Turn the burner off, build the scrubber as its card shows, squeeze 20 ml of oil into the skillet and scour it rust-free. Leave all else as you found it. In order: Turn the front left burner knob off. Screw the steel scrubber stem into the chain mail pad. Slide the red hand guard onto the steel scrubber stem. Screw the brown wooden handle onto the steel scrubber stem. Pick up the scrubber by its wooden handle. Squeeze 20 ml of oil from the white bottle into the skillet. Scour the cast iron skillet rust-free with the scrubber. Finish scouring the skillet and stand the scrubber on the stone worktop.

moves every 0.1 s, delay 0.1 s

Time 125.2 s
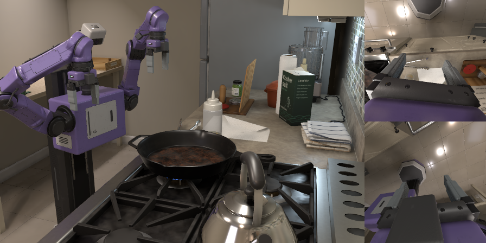C518 R414590572500600500445500416094e342577570 L477569640500600500555500584094e447554707

hold
R500499500 L500499500
R500495500e500495500 L500495500e500495500
R500490500e500490500 L500490500e500490500
R500484500e500484500 L500484500e500483501
R500478501e500479500 L500478500e500478500
R500473501e500473501 L500472500e500475499
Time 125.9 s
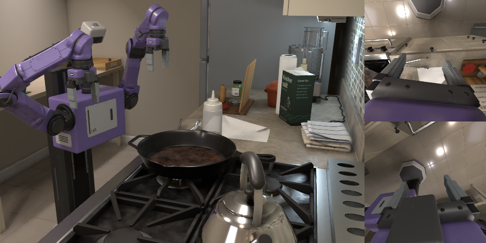C518 R414587572500600500445500416094e342575570 L477566640500600500555500584094e447552707

R500467500e500469503 L500467500e500474496
R500468500e500469503 L500467500e500473497
R500468500e500469502 L500469501e500473498
R500471500e500471501 L500471500e500473499
R500471500e500472501 L500472500e500473499
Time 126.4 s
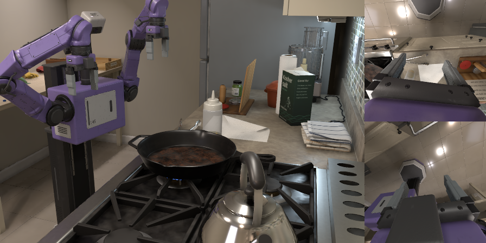C518 R414575572500600500445500416094e342563571 L477554640500600500555500584094e447541706

R500473500e500473500 L500473500e500473500
R500473500e500473500 L500473500e500473500
R500474500e500474499 L500474500e500473501
R500473500e500473500 L500472500e500473500
R500473501e500473499 L500473500e500472501
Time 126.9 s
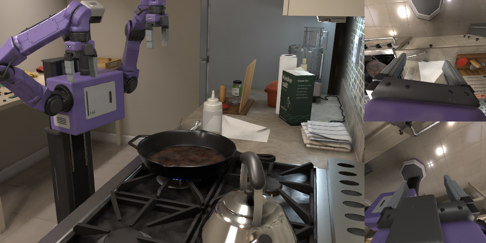C518 R414563572500600500445500416094e342551571 L477542640500600500555500584094e447530706

R500472501e500472500 L500472500e500472500
R500471501e500472500 L500471500e500472500
R500473500e500473500 L500472501e500472501
R500472500e500473500 L500472500e500473500
R500473500e500473500 L500473500e500473500
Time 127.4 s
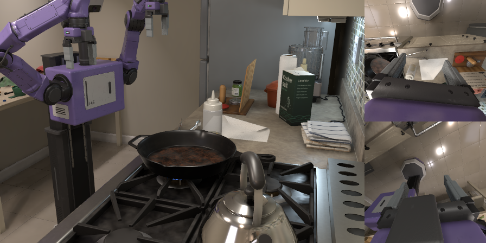C518 R414552572500600500445500416094e342540571 L477531640500600500555500584094e447519706

R500472500e500472500 L500472500e500473500
R500473500e500473500 L500473500e500472501
R500473500e500473500 L500473501e500472501
R500473500e500473500 L500473501e500473500
R500474500e500474500 L500473500e500473500
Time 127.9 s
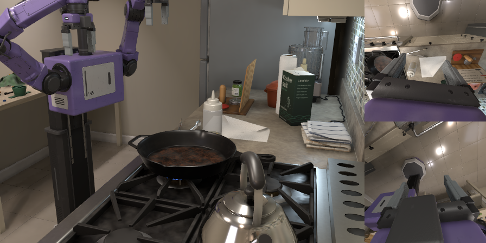C518 R414541572500600500445500416094e342529571 L477520640500600500555500584094e447507706

R500473500e500473500 L500473500e500473500
R500473500e500473499 L500474500e500472500
R500475500e500475498 L500476500e499472502
R500480501e499479496 L500480500e499472505
R500486501e499485496 L500485500e500478504
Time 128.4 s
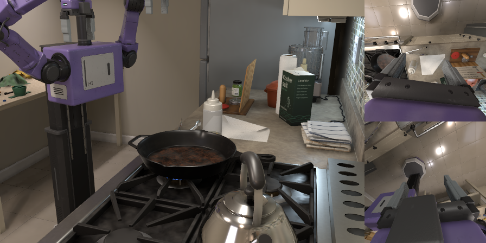C518 R414530572500600500445500416094e342518571 L477509640500600500555500584094e447496706

R500492500 L500491500
R500496500
hold
hold
hold
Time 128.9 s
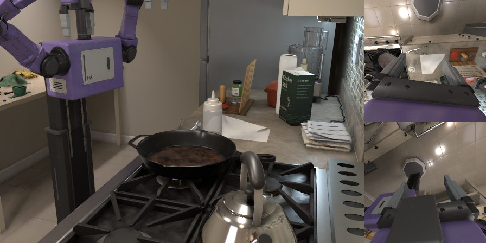C518 R414526572500600500445500416094e342514570 L477505640500600500555500584094e447491707

R504514494500500500497
R508531488500501499492
R514550479499501497500
R519561474498501493495
R523568470495502485500
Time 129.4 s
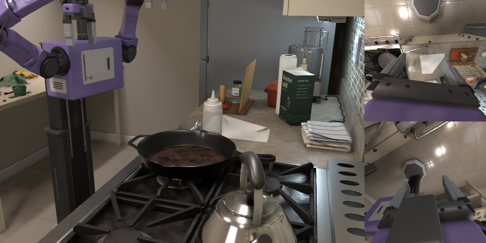C518 R417536568502600499445500417081e343520565 L477505640500600500555500584094e447491707

R525570469492502476494
R526569469490502470500
R526567469489502467495
R527567469489501466500
R527567469488501466495
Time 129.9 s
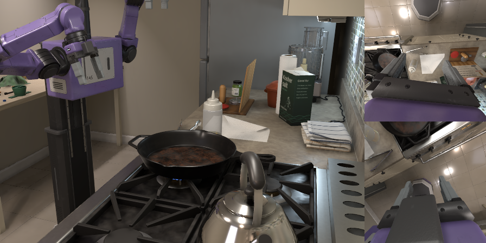C518 R427565556535593488444511418070e334547558 L477505640500600500555500584094e447491707

R527568472488501466500
R526569477489501466495e460543530
R524568485489501467500e465536530
R521567492489501467495e473532528
R518563500490501469500e481542527
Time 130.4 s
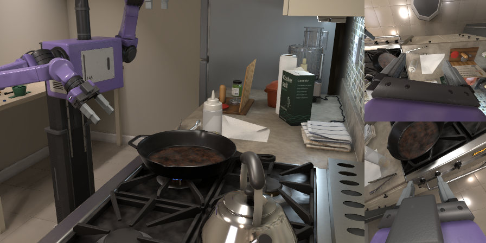C518 R438594545571565474450523417055e317567567 L477505640500600500555500584094e447491707

R515560506491500471500e489556530
R514559513492499472495
R515562520492498471500
R516560526492498472495
R515551527494499476500
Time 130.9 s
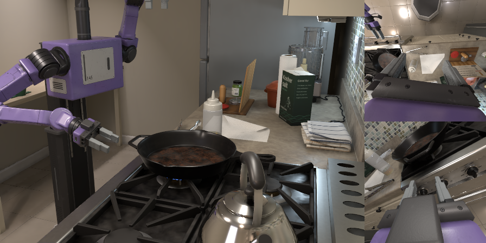C518 R443619546591527467460530413045e312591582 L477505640500600500555500584094e447491707

R513540524495500482500
R510534518497499486500
R509533516497499488495e514516512
R510542517e515511499
R513551518500501495500e519510493
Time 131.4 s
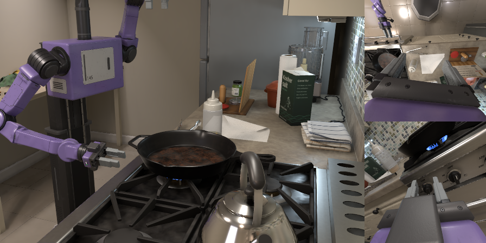C518 R448635555595502468469533411040e320614603 L477505640500600500555500584094e447491707

R521546512e526512488
R529533504e531512484
R531517496e529509482
R527508493500500501497e524505484
R517502495500500501497
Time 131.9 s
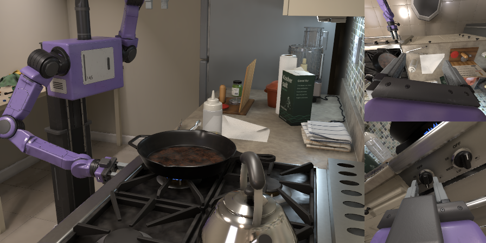C518 R458650558594499467469534411038e330619599 L477505640500600500555500584094e447491707

hold
hold
hold
R500500500
hold
hold
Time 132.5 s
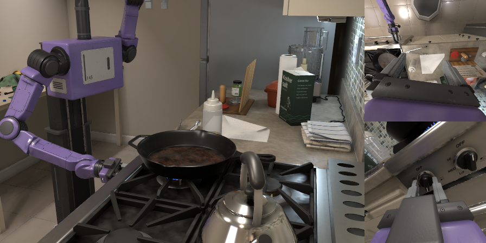C518 R461650557594500467469534411037e334619596 L477505640500600500555500584094e447490707

hold
R500499500500500500463
hold
hold
hold
R500499501501499499500
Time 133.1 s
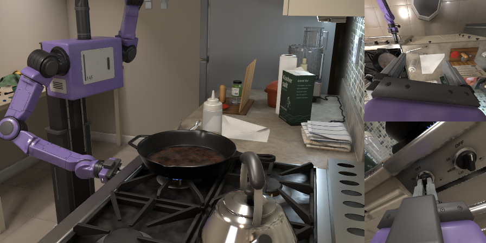C518 R461650557594500467469534411012e334619596 L477505640500600500555500584094e447490707

R500499501510499496500e499495490
R500499501522499492500
R500499501538500487500
R500499502551499482500
R501499502560499479500e501489480
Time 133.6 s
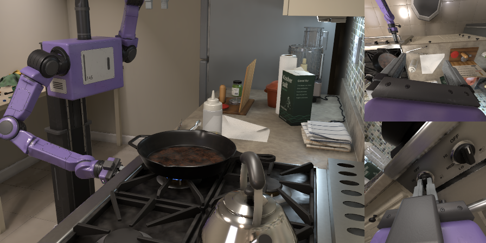C518 R461650557594500467472553420012e334618593 L477505640500600500555500584094e447490707

R501499502564499478500e501493487
R501499502565499477500e500497494
R501498503565499477500e500498497
R501498503565499477500e500499498 L500500502
R501497503565499477500e500499499
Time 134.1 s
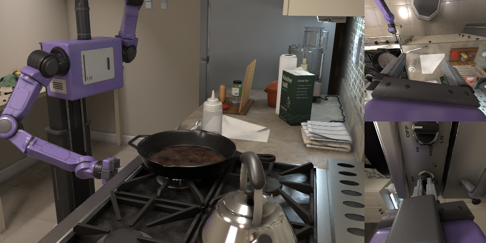C518 R461651556594500467497600491012e334616589 L477505640500600500555500584094e447491707

R501497503566499477500e500499499
R501496503566500477500e500499499
R501496503565500477500e500499499
R501495502564500477500e500500500
R501495502555500480500e500500501
